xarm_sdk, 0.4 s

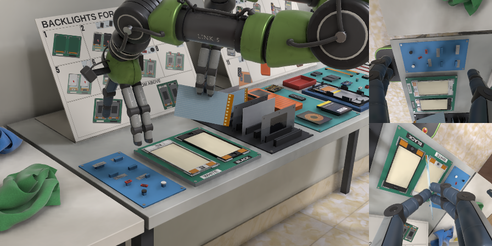R 412 114 965, -9 27 -96, -56 78 27, 0, tips 0 -7 144, 12 7 146, -12 6 146. L 431 319 933, -1 0 -100, 99 -15 -1, 126, tips 0 75 145, 12 -74 147, -12 -74 147. Base. Camera -379 924 1366, 67 -63 -39, -68 -73 3
right.set_servo_cartesian([412.4, 113.7, 964.8, 164.3, 4.8, -145.6])
right.set_gripper_position(0)
right.move_thumb(0.0, -6.9, 144.4)
right.move_index(11.5, 6.7, 146.2)
right.move_middle(-11.5, 6.2, 146.4)
left.set_servo_cartesian([430.8, 319.3, 933.4, -179.7, 0.0, 81.4])
left.set_gripper_position(850)
left.move_thumb(0.0, 75.2, 145.4)
left.move_index(11.5, -74.1, 146.5)
left.move_middle(-11.5, -74.1, 146.5)
base.move(0.0, 0.0, 0.0)

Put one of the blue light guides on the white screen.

right.set_servo_cartesian([428.7, 164.3, 939.9, 158.7, 2.7, -165.0])
right.set_gripper_position(3)
right.move_thumb(0.0, 1.3, 140.6)
right.move_index(11.5, 0.1, 143.6)
right.move_middle(-11.5, -0.9, 143.4)
left.set_servo_cartesian([430.8, 319.3, 933.4, -179.6, 0.1, 81.4])
base.move(0.1, 0.0, 0.0)
